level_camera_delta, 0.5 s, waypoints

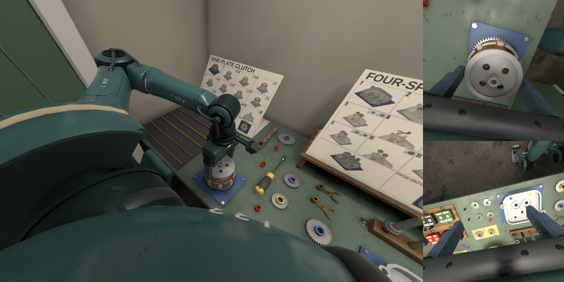R 438 142 -279, 0 100 0, -72 0 69, 110. L 29 392 271, 0 100 0, -69 0 -73, 97. Base. Head 44 46. Camera 494, 0 72 69, 100 0 0

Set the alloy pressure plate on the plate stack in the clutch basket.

R500500500 L500507500499500500492 B500500500
